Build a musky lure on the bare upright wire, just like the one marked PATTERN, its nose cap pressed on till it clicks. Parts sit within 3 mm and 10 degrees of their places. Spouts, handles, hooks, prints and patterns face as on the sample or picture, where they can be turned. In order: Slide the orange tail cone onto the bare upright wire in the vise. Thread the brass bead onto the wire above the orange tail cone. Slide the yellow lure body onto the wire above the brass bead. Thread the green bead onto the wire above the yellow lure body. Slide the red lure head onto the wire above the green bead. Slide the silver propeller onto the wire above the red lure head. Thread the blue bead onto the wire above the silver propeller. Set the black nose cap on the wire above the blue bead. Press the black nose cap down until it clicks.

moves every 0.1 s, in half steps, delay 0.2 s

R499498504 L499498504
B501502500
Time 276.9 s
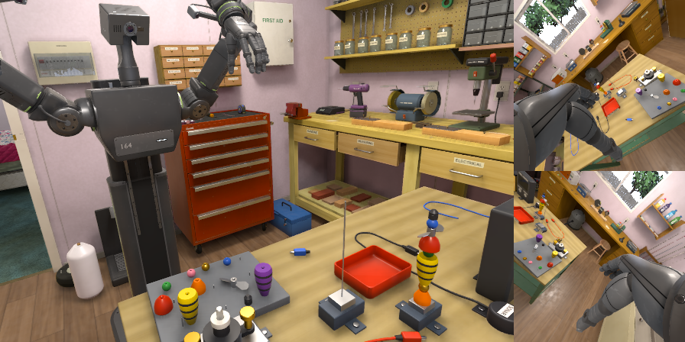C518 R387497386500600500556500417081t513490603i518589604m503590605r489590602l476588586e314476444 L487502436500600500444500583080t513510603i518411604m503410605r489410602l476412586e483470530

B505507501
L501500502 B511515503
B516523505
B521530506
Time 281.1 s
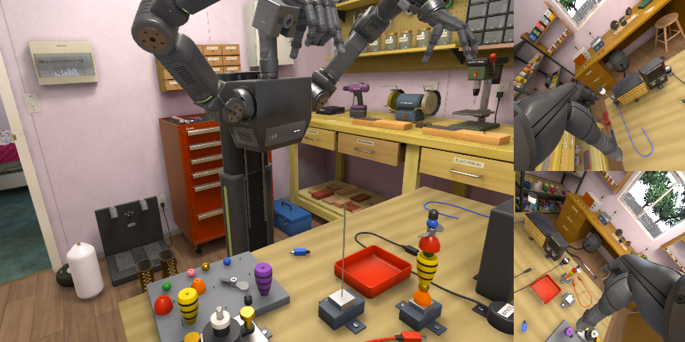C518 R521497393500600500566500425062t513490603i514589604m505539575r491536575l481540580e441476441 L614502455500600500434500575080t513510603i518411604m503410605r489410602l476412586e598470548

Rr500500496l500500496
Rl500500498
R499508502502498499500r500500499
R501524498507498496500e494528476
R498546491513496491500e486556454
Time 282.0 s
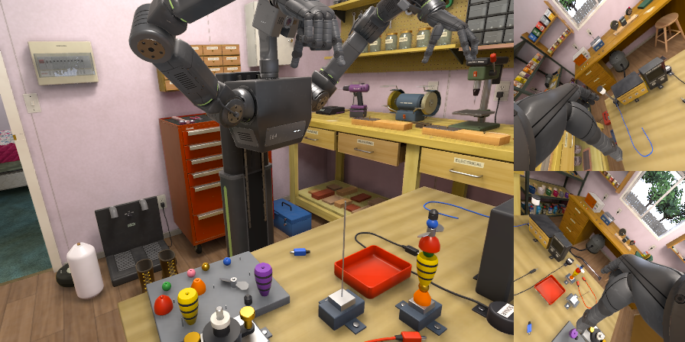C518 R521502392503600506567502426060t513489603i513588604m505537563r492534555l482533550e439483436 L614502455500600500434500575080t513510603i518411604m503410605r489410602l476412586e598470548

R377606443521534469500e412676488
R338604442516548471500e395672527
R305598447512560479500e394656560
R283586460506566487500e395626587 Le502502494
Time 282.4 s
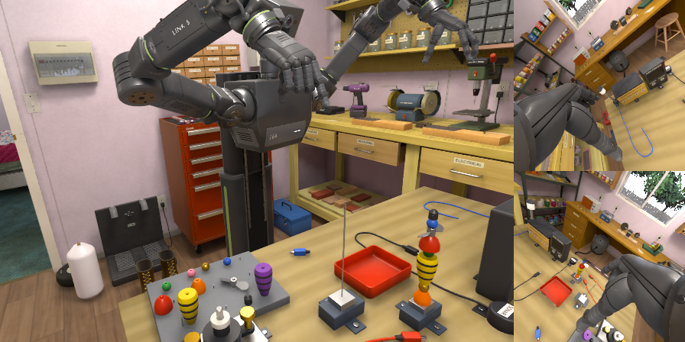C518 R512518385520596518562502422060t513489603i513588604m505537563r492534555l482533550e428507428 L614502455500600500434500575080t513510603i518411604m503410605r489410602l476412586e598470548

R280570476502568494500e405594600
R293550492499564502500e419560602
R324530505496554505500e436538594
R373516510496540507500e458516567
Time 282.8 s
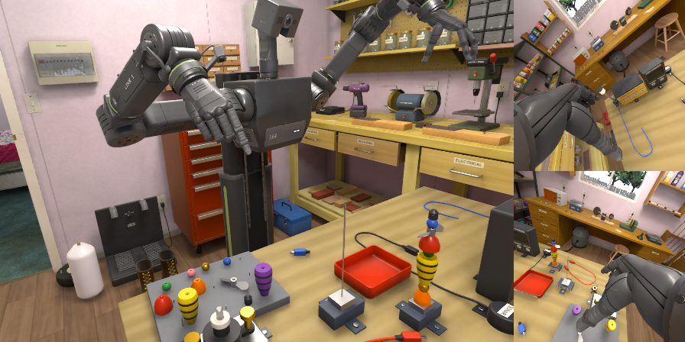C518 R481533377535593514534501406060t513489603i513588604m505537563r492534555l482533550e412530439 L614502455500600500434500575080t513510603i518411604m503410605r489410602l476412586e598470548

R425506510498524508500
R465502507
hold
hold
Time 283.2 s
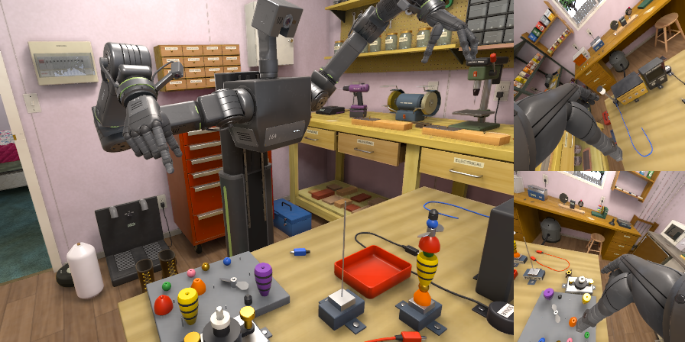C518 R458537377535594503509500400060t513489603i513588604m505537563r492534555l482533550e403535452 L614502455500600500434500575080t513510603i518411604m503410605r489410602l476412586e598470548

R499498502500500500500
hold
Ri500499500
R501508502t500506501i500494501
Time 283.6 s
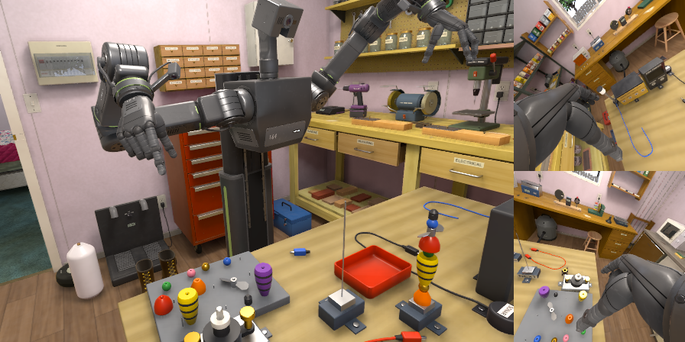C518 R456537377534594503507500400060t513489603i513588604m505537563r492534555l482533550e403535452 L614502455500600500434500575080t513510603i518411604m503410605r489410602l476412586e598470548

R503526503t500511501i500489501e498514506
R503552505t500512501i500490500e496532515
R501578504t500513500e497548520
R501602504t500512500i500493499e497558526
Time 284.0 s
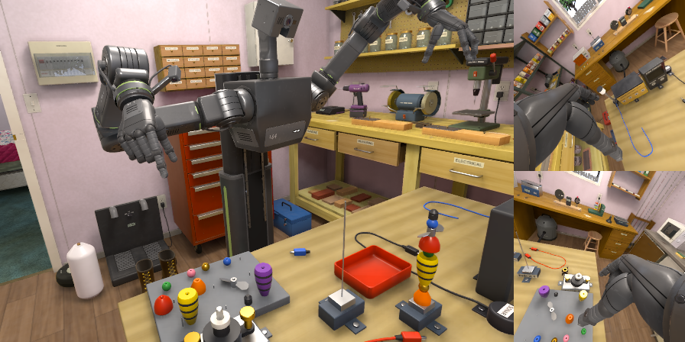C518 R456539376534594503507500400048t513497604i513578607m505537563r492534555l482533550e402535453 L614502455500600500434500575080t513510603i518411604m503410605r489410602l476412586e598470548

R503618503t500502500i500501500e495558534
R503626503t500511500i500489500m500500498r500500499l501500499e499560533
R503630505t500502500i500498500m500500499r499500500e501558534
R503630505498500499500t500503500r499500500e505564533
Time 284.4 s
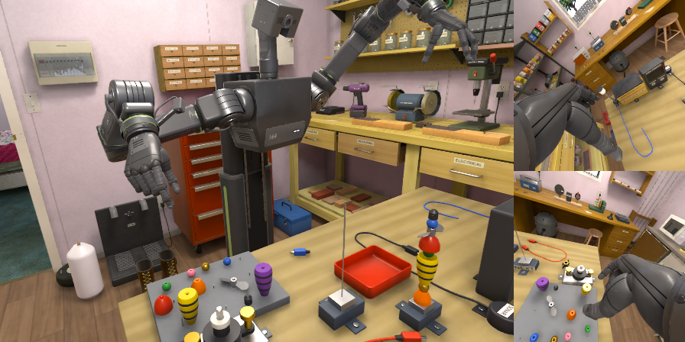C518 R456555377534594503507500400034t513507605i513572606m505537563r492534555l482533550e402543456 L614502455500600500434500575080t513510603i518411604m503410605r489410602l476412586e598470548

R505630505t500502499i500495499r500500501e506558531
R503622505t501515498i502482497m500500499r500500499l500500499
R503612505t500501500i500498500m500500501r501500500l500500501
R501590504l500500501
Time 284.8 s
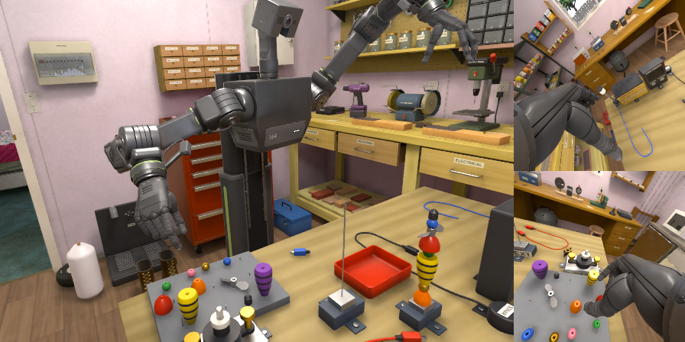C518 R457576377534594502507500400026t513513604i513565605m505537562r491534555l482533550e402553462 L614502455500600500434500575080t513510603i518411604m503410605r489410602l476412586e598470548

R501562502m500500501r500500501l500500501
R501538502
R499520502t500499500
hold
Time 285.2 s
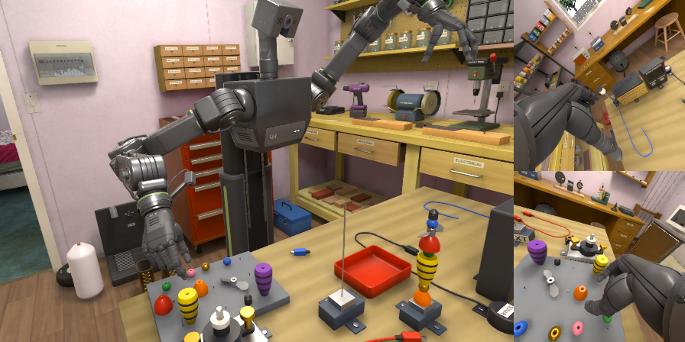C518 R457590377534594502507500400025t513513604i513565605m505536562r492534555l482533550e403557464 L614502455500600500434500575080t513510603i518411604m503410605r489410602l476412586e598470548

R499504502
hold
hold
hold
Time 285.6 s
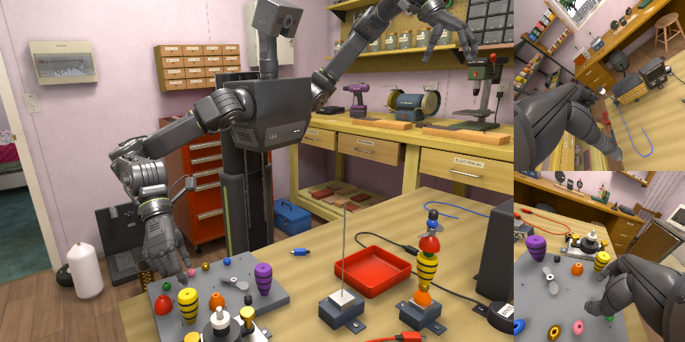C518 R457592377534594502507499400025t513513604i513565605m505536562r492534556l482533550e403558465 L614502455500600500434500575080t513510603i518411604m503410605r489410602l476412586e598470548

R501498504
hold
R501496502500502500500
R504486499500512500500
R512476495501522502500
R517470492501532504500
R522470489501538504500
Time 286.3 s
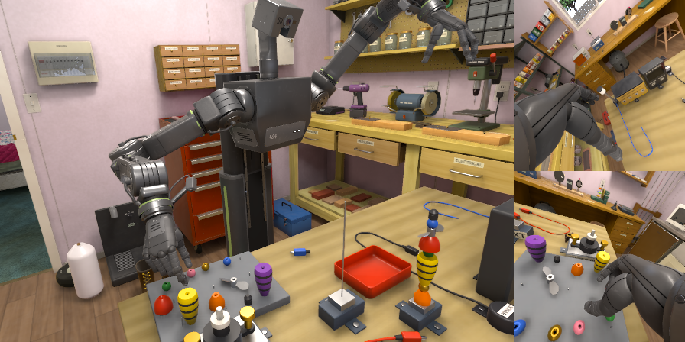C518 R457592377534594502505500400025t513513604i513565605m505536562r492534556l482533550e403558465 L614502455500600500434500575080t513510603i518411604m503410605r489410602l476412586e598470548

R524472488501540504500e509480461
R525476486501540504500e510474455
R525480486501542504500
R527484485501542504500
